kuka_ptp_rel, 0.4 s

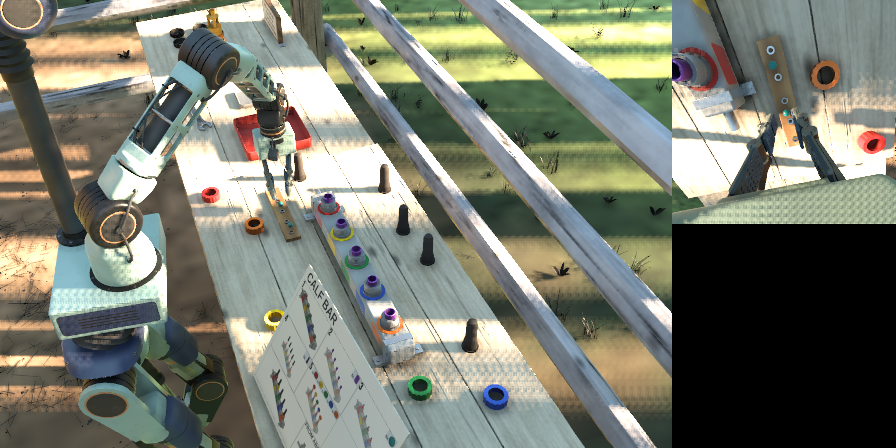R joints -23 44 29 101 -30 43 -30, 390 350 73, 0 -1 -100, -99 -14 0, 28. Torso joints 396. Base. Camera 309 -1188 1268, 11 75 -65, 98 -19 -5

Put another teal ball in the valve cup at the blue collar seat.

PTP_REL {A1 -0.28, A2 0.69, A3 -0.06, A4 -0.23, A5 -0.10, A6 -0.42, A7 0.18}
